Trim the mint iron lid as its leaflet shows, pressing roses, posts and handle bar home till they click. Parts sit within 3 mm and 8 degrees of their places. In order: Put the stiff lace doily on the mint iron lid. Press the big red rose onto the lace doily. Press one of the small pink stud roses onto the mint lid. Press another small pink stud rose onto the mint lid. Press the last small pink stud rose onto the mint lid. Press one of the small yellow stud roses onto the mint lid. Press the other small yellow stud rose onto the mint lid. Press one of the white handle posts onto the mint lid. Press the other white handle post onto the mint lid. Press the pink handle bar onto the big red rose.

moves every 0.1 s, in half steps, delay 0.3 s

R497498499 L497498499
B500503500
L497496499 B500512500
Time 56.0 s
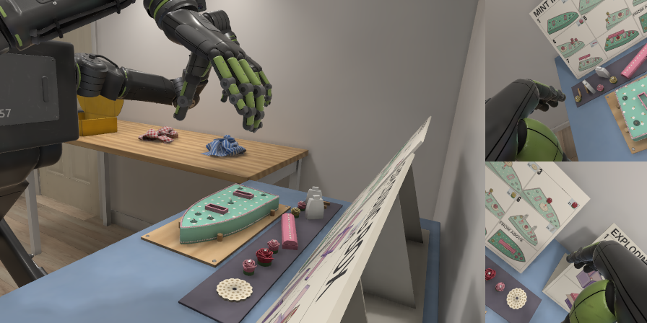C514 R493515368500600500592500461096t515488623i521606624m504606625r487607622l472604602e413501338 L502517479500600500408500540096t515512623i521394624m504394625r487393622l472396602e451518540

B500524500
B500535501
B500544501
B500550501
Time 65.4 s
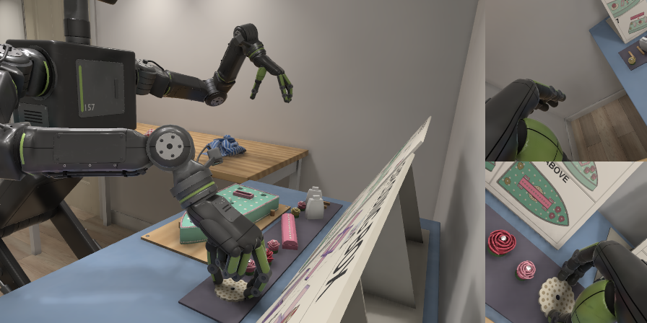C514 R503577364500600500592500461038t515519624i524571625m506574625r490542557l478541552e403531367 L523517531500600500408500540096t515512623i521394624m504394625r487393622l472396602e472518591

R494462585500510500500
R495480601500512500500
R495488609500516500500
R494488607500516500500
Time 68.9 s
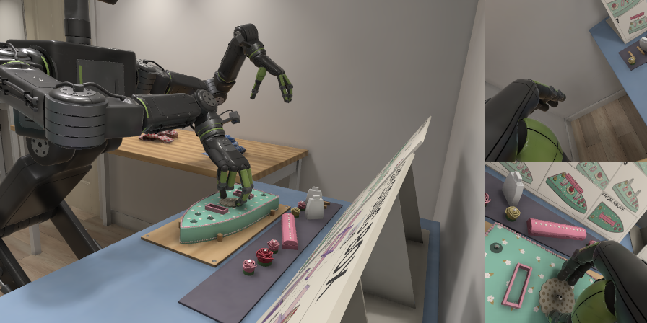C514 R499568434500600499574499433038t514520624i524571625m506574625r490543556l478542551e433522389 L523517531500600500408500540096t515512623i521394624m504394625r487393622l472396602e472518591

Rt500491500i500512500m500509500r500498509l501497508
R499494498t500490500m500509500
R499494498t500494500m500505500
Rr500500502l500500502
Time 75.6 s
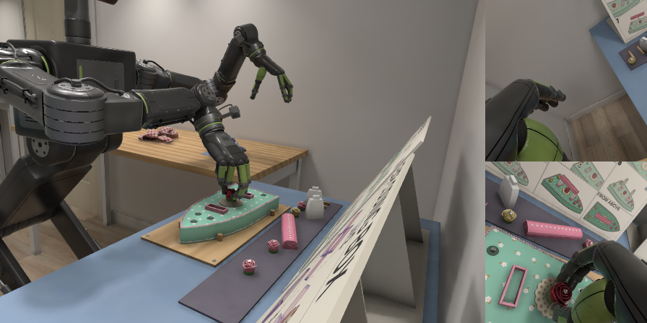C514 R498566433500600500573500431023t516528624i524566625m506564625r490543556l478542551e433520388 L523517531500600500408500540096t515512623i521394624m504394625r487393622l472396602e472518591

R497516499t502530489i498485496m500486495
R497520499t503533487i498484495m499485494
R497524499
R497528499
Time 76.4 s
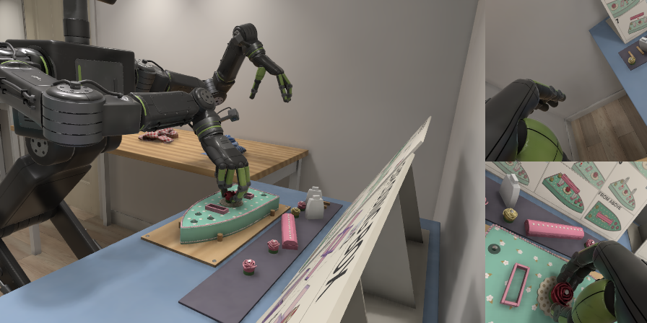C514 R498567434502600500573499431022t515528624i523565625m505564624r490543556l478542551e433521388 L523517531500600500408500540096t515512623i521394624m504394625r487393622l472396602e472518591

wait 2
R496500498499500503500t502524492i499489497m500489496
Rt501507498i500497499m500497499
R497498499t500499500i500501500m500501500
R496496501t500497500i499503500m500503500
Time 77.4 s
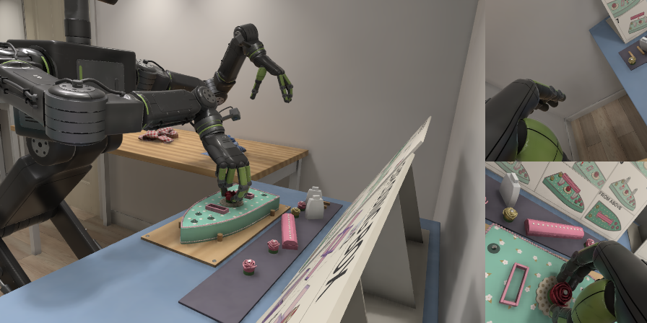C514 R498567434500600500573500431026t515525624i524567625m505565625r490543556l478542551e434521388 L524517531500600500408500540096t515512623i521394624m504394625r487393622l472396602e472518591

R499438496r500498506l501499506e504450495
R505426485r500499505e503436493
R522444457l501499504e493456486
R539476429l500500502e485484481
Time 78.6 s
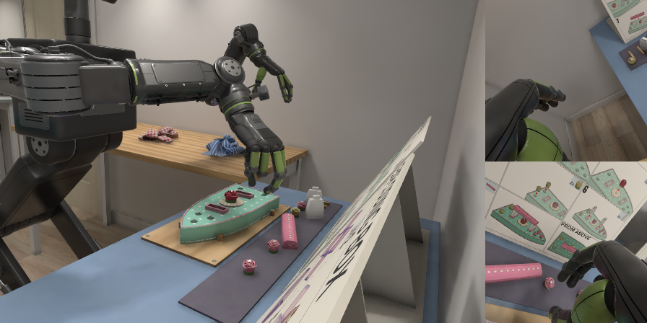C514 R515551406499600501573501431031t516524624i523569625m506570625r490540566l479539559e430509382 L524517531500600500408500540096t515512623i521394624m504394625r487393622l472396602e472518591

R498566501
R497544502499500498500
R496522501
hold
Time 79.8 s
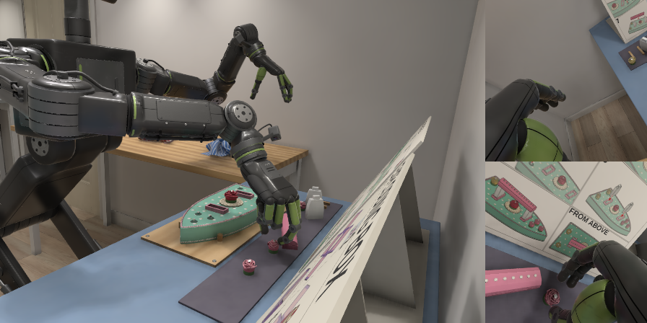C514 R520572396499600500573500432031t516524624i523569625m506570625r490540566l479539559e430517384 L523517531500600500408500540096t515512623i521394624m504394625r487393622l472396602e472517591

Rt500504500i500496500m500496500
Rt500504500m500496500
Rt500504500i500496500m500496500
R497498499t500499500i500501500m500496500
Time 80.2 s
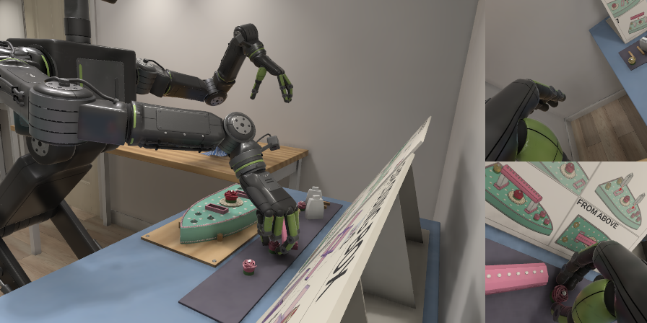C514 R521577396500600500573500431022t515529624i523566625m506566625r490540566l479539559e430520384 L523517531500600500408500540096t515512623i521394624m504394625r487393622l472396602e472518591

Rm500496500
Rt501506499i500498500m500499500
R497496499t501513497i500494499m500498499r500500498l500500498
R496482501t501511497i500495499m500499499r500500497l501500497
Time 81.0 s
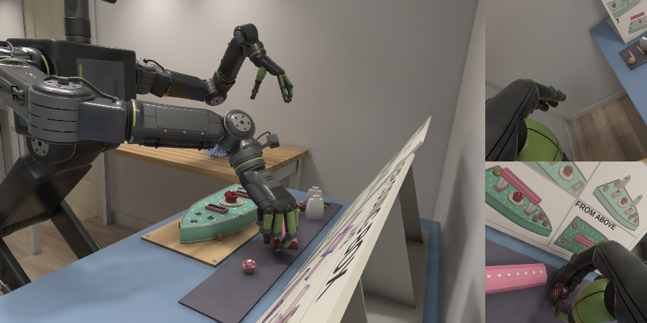C514 R520574396500600500573500432015t515533624i524564626m506562625r490540564l479539557e430519384 L524517531500600500408500540096t515512623i521394624m504394625r487393622l472396602e472518591

R412474541t501514496i498493498m500494498r500500497l500500498
R409480543t501516495i498492498m500493498l500500498e467500471
R409482543i499491497m499493497r500501497l500501498e470504477
R414484540l500501498
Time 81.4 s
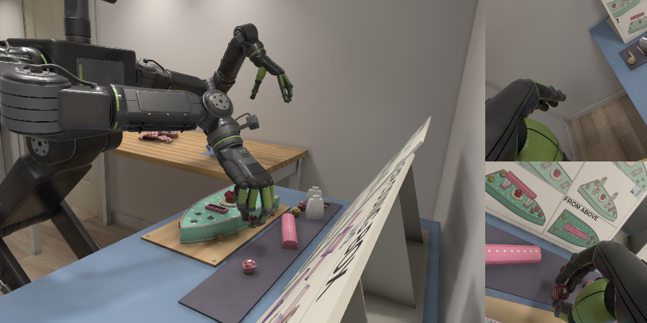C514 R507566403501600500573499431015t515532624i524563625m506561625r490540560l479540554e424516377 L523517531500600500408500540096t515512623i521394624m504394625r487393622l472396602e472517591

R420488536t502516495
R441500527r500501499l500501499
R465510516
R483510507
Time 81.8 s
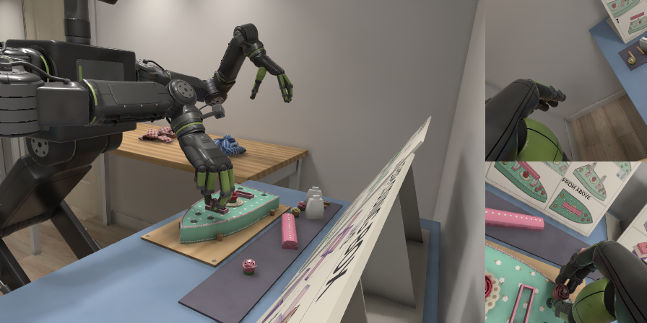C514 R488563412501600500573499432014t515533624i524563625m505561624r490541557l478541552e417516372 L523517531500600500408500540096t515512623i521394624m504394625r487393622l472396602e472518591

Rr499501499
R497498499501500502500
hold
hold
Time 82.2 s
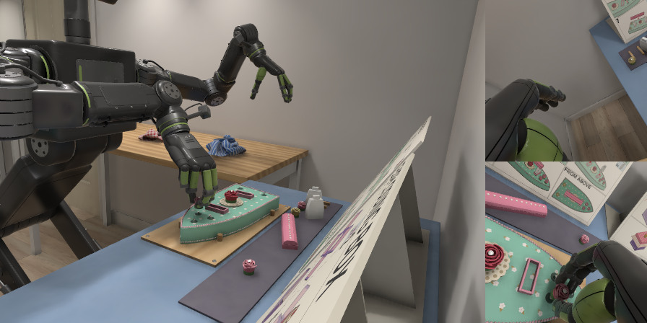C514 R481564415501600500573499432014t515533624i524563625m505561624r490542557l478542551e415517371 L524517531500600500408500540096t515512623i521394624m504394625r487393622l472396602e472518591

R497500499t502519493i498490497m500492497r500501500
R498504501t504528488i497485495m500488495
R498508501t504529488
R497508502i497483494m500487494
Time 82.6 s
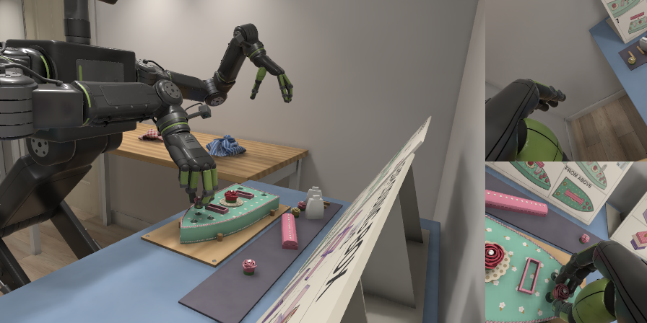C514 R481564415500600500573500431014t515533624i524563625m505561624r490542556l478542551e415516371 L523517531500600500408500540096t515512623i521394624m504394625r487393622l472396602e472518591

R497508502
R498510501
R499510498
R497510499
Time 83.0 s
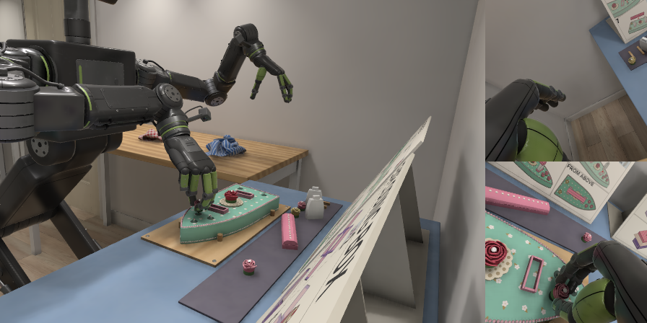C514 R481566415500600500573500432013t515534624i524563625m506560624r490543556l478542551e416517371 L524517531500600500408500540096t515512623i521394624m504394625r487393622l472396602e472518591

R497510499
R497514499
R497518499
R497522499
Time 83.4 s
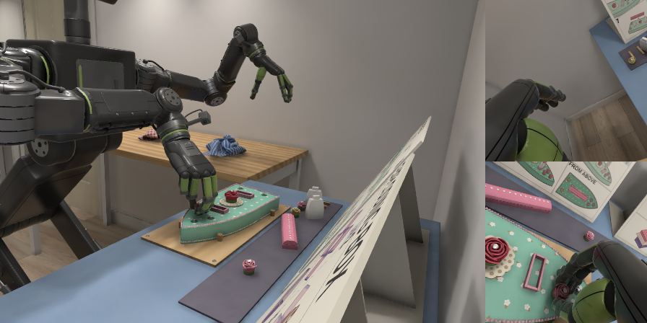C514 R482568415500600500573500431012t515534624i524563625m506560624r490543556l478542551e416518371 L523517531500600500408500540096t515512623i521394624m504394625r487393622l472396602e472518591

R497524499
R497528499t504529487i498485495
R499500498
hold
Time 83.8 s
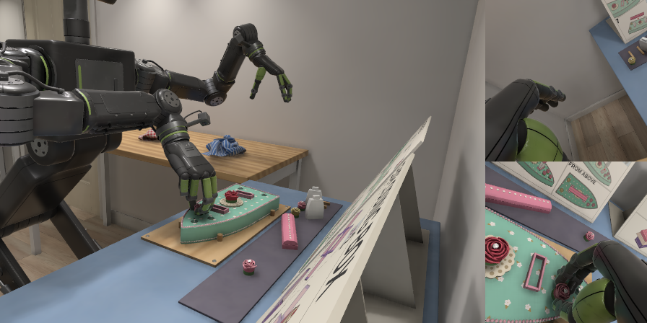C514 R482568415501600500573499431012t515534624i524562625m506560624r490543556l478542551e416519371 L523517531500600500408500540096t515512623i521394624m504394625r487393622l472396602e472518591

R502502499500500500500
R497502499
hold
hold
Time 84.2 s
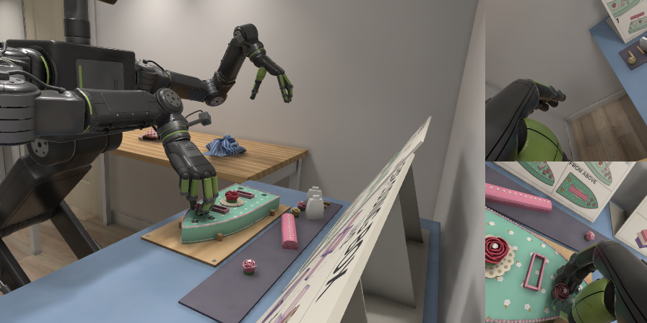C514 R482568415500600500573500431012t515534624i525562625m506560624r490543556l478542551e416519371 L524517531500600500408500540096t515512623i521394624m504394625r487393622l472396602e472518591

R496500501499498503500t502515495i498492498m500494498
Rt500499500i500499500m500499500
R497498499t500498500i500502500m500502500
Rt500496500i500504500m500504500
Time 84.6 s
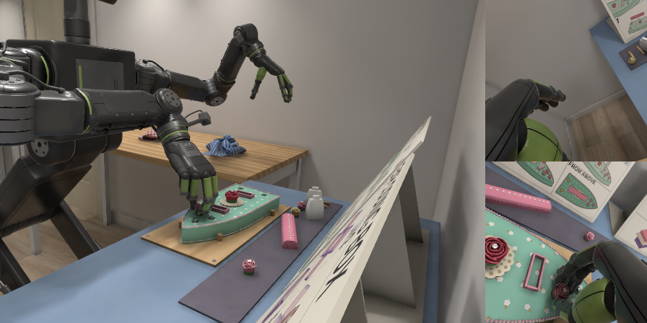C514 R482568415501600500573499431012t515534624i525562625m506560624r490543556l478542551e416519371 L523517531500600500408500540096t515512623i521394624m504394625r487393622l472396602e472518591

R497496499t500494500i499506500m500507500r500499502l500499501
R497492499t500494500i499506499m500508500r500500504l500500503
R497478499i499502499m500504500r500498506l500499503
R499462498t500497500i499501500m500503501r500499503l501497504
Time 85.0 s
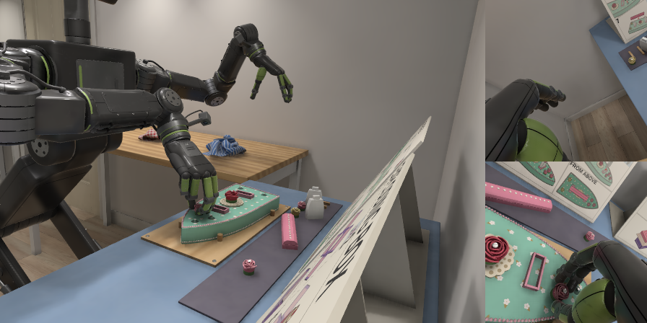C514 R482568415500600499573500432019t515530624i525566626m506563625r490543556l478542551e416518371 L524517531500600500408500540096t515512623i521394624m504394625r487393622l472396602e472518591

R503440493500498500500r500500502l501498504
R511430481500496500500r500500502l500500503
R530452454500490500500l500501503
R547480429500486500500r500500502l500500502
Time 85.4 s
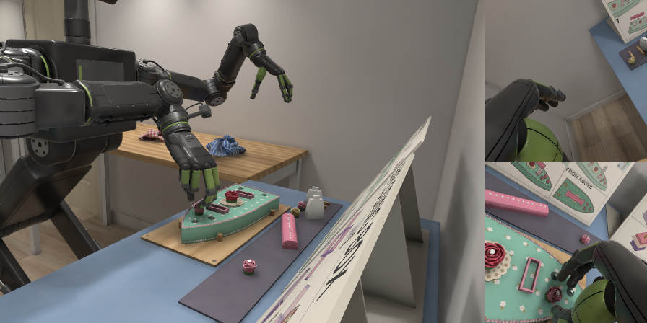C514 R482562415500600499573500432030t515525624i524570625m506570625r490541561l478539555e416516371 L524517531500600500408500540096t515512623i521394624m504394625r487393622l472396602e472518591

R552494415502482499500r500500502
R554498414502480499500
R555500416500478500500r500499501
R555500416499478498500r500499501
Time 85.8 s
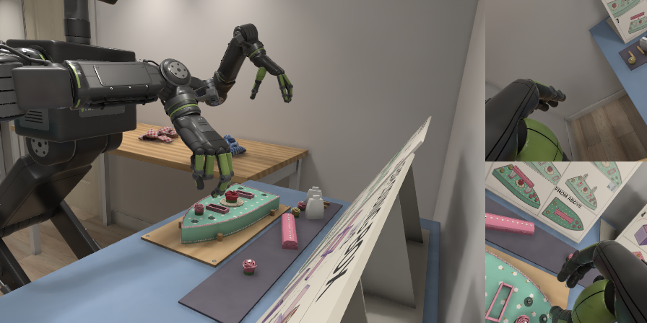C514 R490554404499600499579500438031t515524624i524570625m506570626r490541564l478539559e413511368 L523517531500600500408500540096t515512623i521394624m504394625r487393622l472396602e472518591

R555502416499480498500
R549512422499482498500
R532542450499484498500
R510570479501490497500
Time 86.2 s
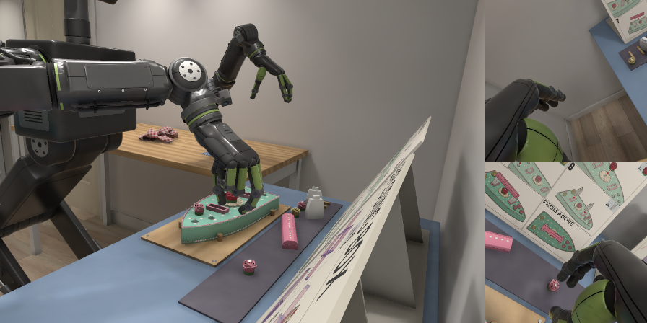C514 R502554385498600500588501452031t515524624i524570625m506570626r490540565l478539559e410510366 L523517531500600500408500540096t515512623i521394624m504394625r487393622l472396602e472518591

R499568496
R497544499499498498500
R498520501
R498506501500500500500
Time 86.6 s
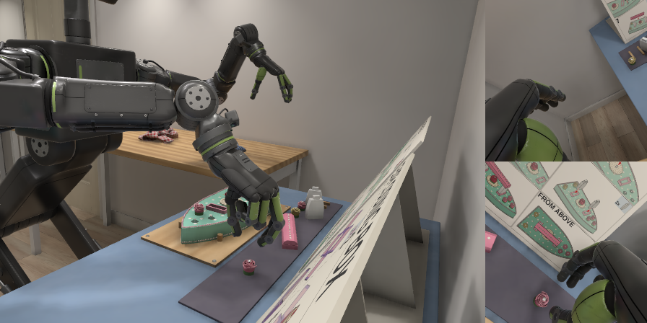C514 R508565376499600500592501461031t515524624i524570625m506570626r490540566l478539559e411514367 L524517531500600500408500540096t515512623i521394624m504394625r487393622l472396602e472518591

hold
hold
R498508501
R498520501501502497500
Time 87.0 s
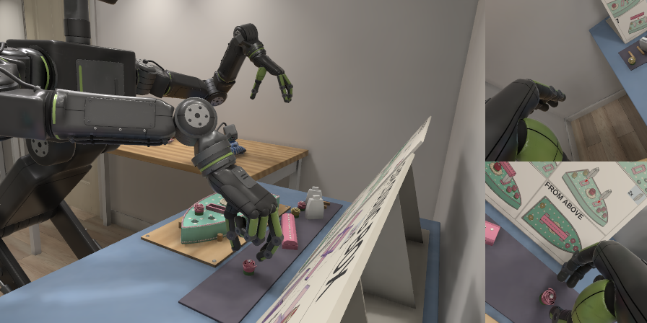C514 R508569377499600500592501461031t515524624i524570625m506570626r490540566l478539559e411517368 L523517531500600500408500540096t515512623i521394624m504394625r487393622l472396602e472518591

R498528501
R497528499t500504500i500495500m501495500
R499522498
R499514498t500504500i500495500m500494500
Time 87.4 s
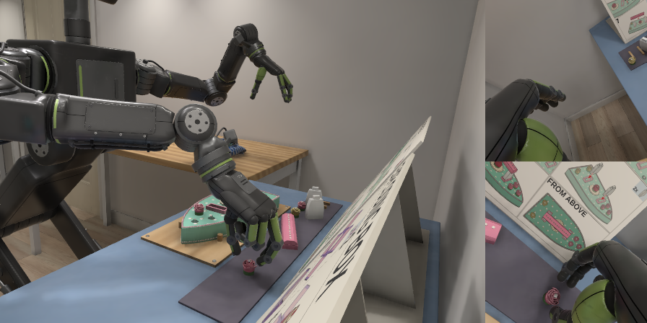C514 R509572377500600500592500461031t515524624i523570625m506570626r490540566l478539559e411518368 L523517531500600500408500540096t515512623i521394624m504394625r487393622l472396602e472518591

Rt500504500i500495500m500494500
Rt500504500i500495500m500494500
Rt500504500i500495500m500494500
R497498499t500499500i500499500m500494500
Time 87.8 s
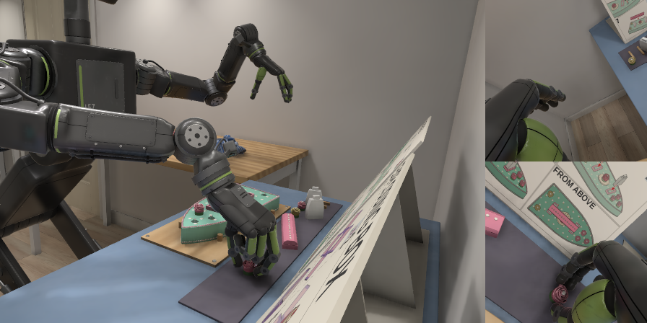C514 R509577377500600500592500461021t515528624i524565625m506564626r490540566l478539559e411520368 L523517531500600500408500540096t515512623i521394624m504394625r487393622l472396602e472518591

Rt501503499i500497499m500498499
Rt501511497i499495498m500496497r500500499l501500499
R497498502t501515496i499494498m499496497r500500497l501501497
R490492514
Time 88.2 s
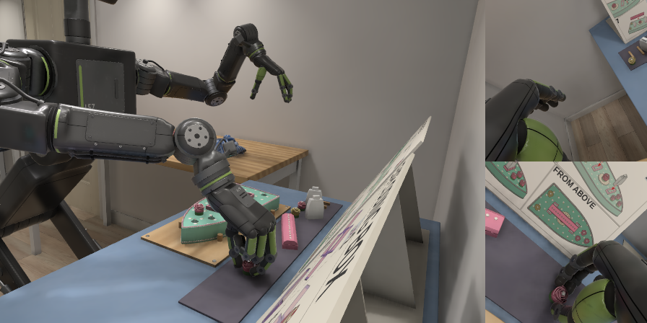C514 R509577377500600500592500461017t515528625i524562626m507558626r490540566l478539559e411521368 L523517531500600500408500540096t515512623i521394624m504394625r487393622l472396602e472518591

R482484527500498500500i499493498r500500497
R472474545500486500500r500500497l500500498
R466466558500476500500t502512497i499492498l500500498
R463466560500470500500t502513496m500495498r500500497l500501498
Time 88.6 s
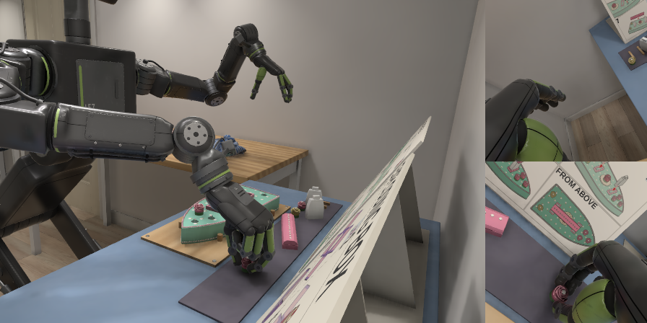C514 R507576379500600500592500461014t514531624i524562626m506558625r490540563l479540556e410520368 L524517531500600500408500540096t515512623i521394624m504394625r487393622l472396602e472518591

R465466559500466500500t502515496i498491497r500501497l500501498
R465468556501466502500t502516495i498490496m500494497l500501498
R465470556503466501500r500501498l500501498
R465474559503466501500r500501498l500501498
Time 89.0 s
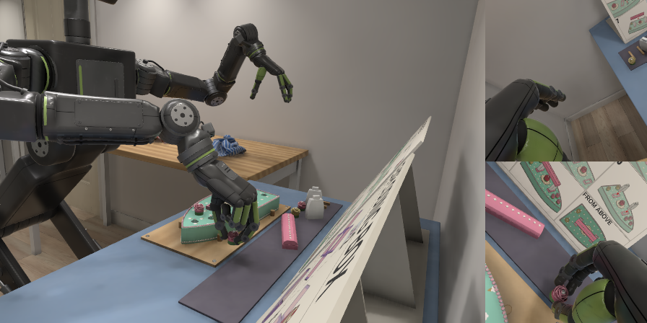C514 R500569391500600499598500478014t514531624i525561626m506558625r490540560l478541554e406518365 L523517531500600500408500540096t515512623i521394624m504394625r487393622l472396602e472518591

R463480560500470500500t503516495m500494498
R470494549500480500500
R480506535501488502500r499501499
R488506518
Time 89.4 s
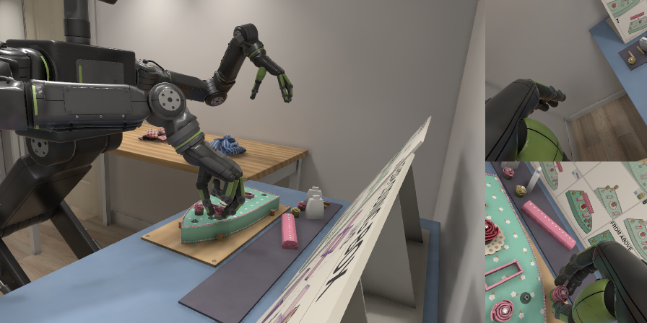C514 R493564404500600500600500504013t514531624i524561625m506558625r490542557l478542551e402515363 L523517531500600500408500540096t515512623i521394624m504394625r487393622l472396602e472518591

hold
hold
hold
R500500500t504524491i497486495m499491495
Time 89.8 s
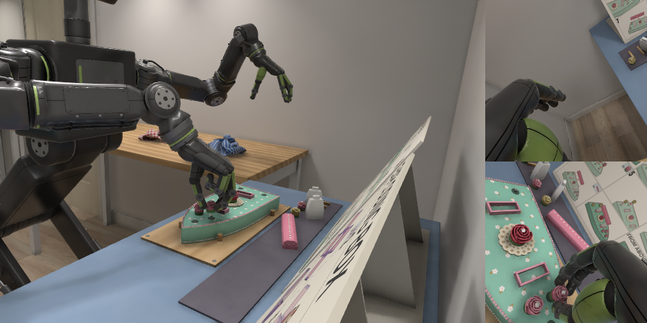C514 R489564410500600500599500512013t515531624i524561625m506558625r490543556l478542551e402516363 L524517531500600500408500540096t515512623i521394624m504394625r487393622l472396602e472518591

R500506500501500497500t504529488i496483494m499488494
R500510500t504530488i496482493
R499510498
R497508499
R497510499
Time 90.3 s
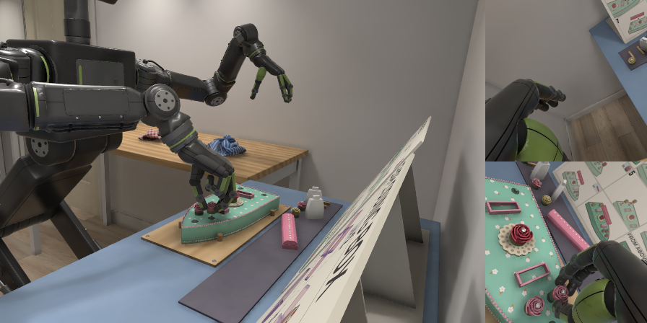C514 R489565410500600500599500512012t514532624i523562626m505557624r489543556l478542551e401516363 L523517531500600500408500540096t515512623i521394624m504394625r487393622l472396602e472518591

R497510499
R497510499
R497512499
R497516499
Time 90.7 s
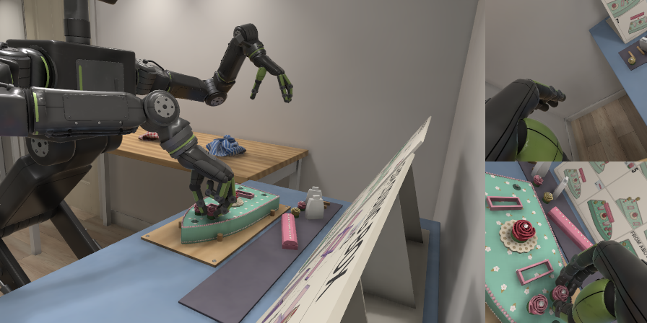C514 R489568410501600500599499512012t514532624i523562626m505557624r489543556l478542551e401517363 L523517531500600500408500540096t515512623i521394624m504394625r487393622l472396602e472518591

R497522499
R497526499
R497528499i498483494m500488494
R501500497500500500500
